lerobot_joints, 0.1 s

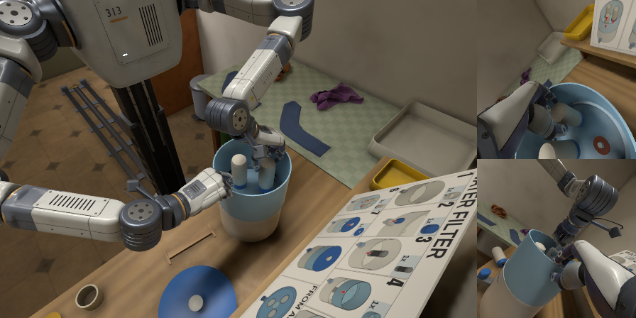R joints 57 46 -75 89 142 -47 -87, 514 -65 267, 0 57 -82, 0 82 57, 1, tips 14 38 124, 24 54 125, 5 53 125, -10 43 56, -22 42 51. L joints 89 12 -107 90 72 -106 153, 531 82 260, 0 0 -100, -25 -97 0, 31, tips 15 -15 125, 15 -78 125, 7 -43 74, -10 -40 66, -21 -39 59. Torso joints 863. Base. Camera 803 -268 781, -49 44 -75, 68 73 -2
{"right_j1.pos": 56.9, "right_j2.pos": 46.0, "right_j3.pos": -75.1, "right_j4.pos": 88.8, "right_j5.pos": 141.7, "right_j6.pos": -47.3, "right_j7.pos": -86.8, "right_grip.pos": 1, "right_thumb_x.pos": 14.1, "right_thumb_y.pos": 37.7, "right_thumb_z.pos": 124.0, "right_index_x.pos": 23.6, "right_index_y.pos": 53.7, "right_index_z.pos": 125.3, "right_middle_x.pos": 5.1, "right_middle_y.pos": 52.9, "right_middle_z.pos": 125.1, "right_ring_x.pos": -10.1, "right_ring_y.pos": 42.9, "right_ring_z.pos": 55.9, "right_little_x.pos": -22.0, "right_little_y.pos": 42.0, "right_little_z.pos": 50.6, "left_j1.pos": 88.6, "left_j2.pos": 12.4, "left_j3.pos": -106.9, "left_j4.pos": 89.9, "left_j5.pos": 72.0, "left_j6.pos": -106.0, "left_j7.pos": 153.5, "left_grip.pos": 32, "left_thumb_x.pos": 15.3, "left_thumb_y.pos": -14.7, "left_thumb_z.pos": 124.6, "left_index_x.pos": 15.4, "left_index_y.pos": -77.7, "left_index_z.pos": 125.3, "left_middle_x.pos": 6.7, "left_middle_y.pos": -43.3, "left_middle_z.pos": 73.6, "left_ring_x.pos": -9.7, "left_ring_y.pos": -40.3, "left_ring_z.pos": 66.2, "left_little_x.pos": -21.0, "left_little_y.pos": -39.5, "left_little_z.pos": 59.2, "t1.pos": 863.4, "forward.pos": 0.0, "left.pos": 0.0, "turn_left.pos": 0.0}

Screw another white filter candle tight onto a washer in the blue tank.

{"right_j1.pos": 56.6, "right_j2.pos": 45.9, "right_j3.pos": -74.9, "right_j4.pos": 88.6, "right_j5.pos": 142.1, "right_j6.pos": -47.5, "right_j7.pos": -87.3, "right_grip.pos": 0, "right_thumb_x.pos": 15.3, "right_thumb_y.pos": 53.7, "right_thumb_z.pos": 118.4, "right_index_x.pos": 21.5, "right_index_y.pos": 44.1, "right_index_z.pos": 121.6, "right_middle_x.pos": 5.0, "right_middle_y.pos": 43.9, "right_middle_z.pos": 120.1, "right_ring_x.pos": -10.4, "right_ring_y.pos": 42.3, "right_ring_z.pos": 56.2, "right_little_x.pos": -21.4, "right_little_y.pos": 41.5, "right_little_z.pos": 50.9, "left_j1.pos": 88.4, "left_j2.pos": 12.3, "left_j3.pos": -107.0, "left_j4.pos": 89.7, "left_j5.pos": 71.8, "left_j6.pos": -105.9, "left_j7.pos": 153.5, "left_grip.pos": 26, "left_thumb_x.pos": 15.3, "left_thumb_y.pos": -18.7, "left_thumb_z.pos": 124.6, "left_index_x.pos": 15.4, "left_index_y.pos": -72.7, "left_index_z.pos": 125.3, "left_middle_x.pos": 6.6, "left_middle_y.pos": -44.1, "left_middle_z.pos": 73.1, "left_ring_x.pos": -9.7, "left_ring_y.pos": -40.0, "left_ring_z.pos": 65.5, "left_little_x.pos": -21.5, "left_little_y.pos": -39.5, "left_little_z.pos": 58.5, "t1.pos": 863.4, "forward.pos": 0.1, "left.pos": 0.0, "turn_left.pos": 0.0}
